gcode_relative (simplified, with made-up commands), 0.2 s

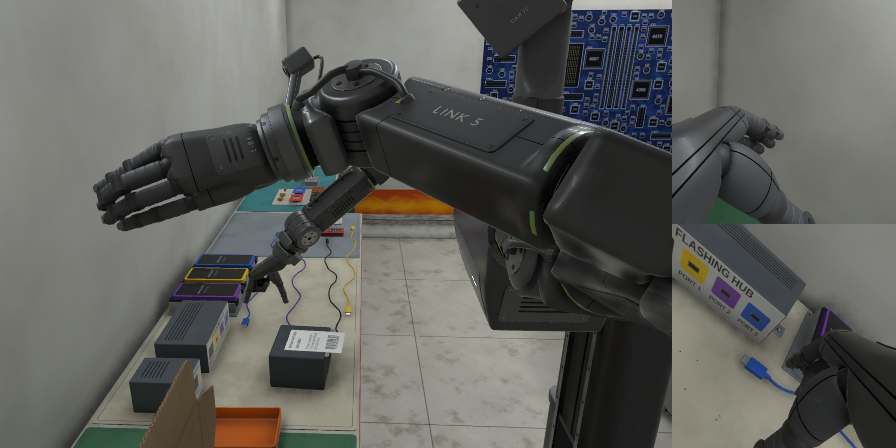R 515 -432 56, -1 5 -100, 100 -2 -1, 60, tips 13 -11 103, 13 87 105, 6 37 63, -8 34 56, -18 32 50. L 465 273 541, 70 -44 -57, -63 -75 -19, 81, tips 13 10 103, 18 -89 104, 3 -89 105, -11 -90 102, -24 -88 86. Base. Camera 281 740 681, 5 -94 -34, -100 -5 -1

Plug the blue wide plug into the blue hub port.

T1 G91 G1 X0.4 Y-0.2 Z-1.0 A0.4 B0.5 C0.0 S59.7
T2 G91 G1 X0.3 Y-0.2 Z-0.1
